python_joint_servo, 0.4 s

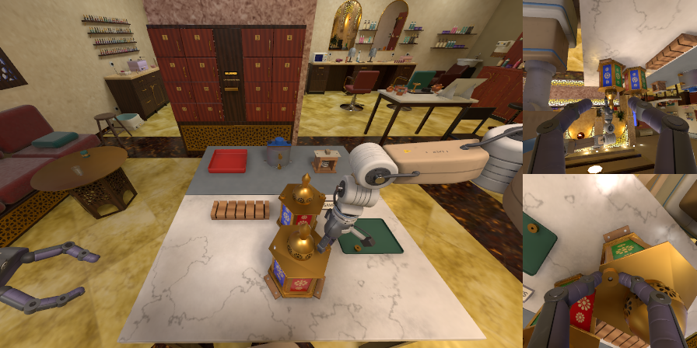R joints 96 40 -108 113 -72 -1 44, 348 -256 194, 1 5 -100, -48 88 4, 17, tips 0 -17 145, 0 17 146. L joints 69 90 -74 109 -54 46 -51, 304 328 320, 9 -82 -57, 99 11 0, 49, tips 0 33 146, 0 -32 147. Torso joints 624. Base. Camera 100 -11 705, 77 -12 -63, -15 -99 0
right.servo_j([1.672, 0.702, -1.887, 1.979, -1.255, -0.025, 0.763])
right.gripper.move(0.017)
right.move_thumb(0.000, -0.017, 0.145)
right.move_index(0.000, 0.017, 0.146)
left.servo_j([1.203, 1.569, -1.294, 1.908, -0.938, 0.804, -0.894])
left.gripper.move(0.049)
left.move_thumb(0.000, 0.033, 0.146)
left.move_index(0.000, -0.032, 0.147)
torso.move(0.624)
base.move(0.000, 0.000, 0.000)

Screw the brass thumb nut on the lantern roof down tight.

right.servo_j([1.736, 0.701, -1.913, 2.010, -1.251, 0.013, 0.308])
right.gripper.move(0.027)
right.move_thumb(0.000, -0.022, 0.146)
right.move_index(0.000, 0.021, 0.147)
left.servo_j([1.210, 1.573, -1.287, 1.913, -0.946, 0.808, -0.888])
left.gripper.move(0.050)
left.move_index(0.000, -0.033, 0.146)
torso.move(0.620)
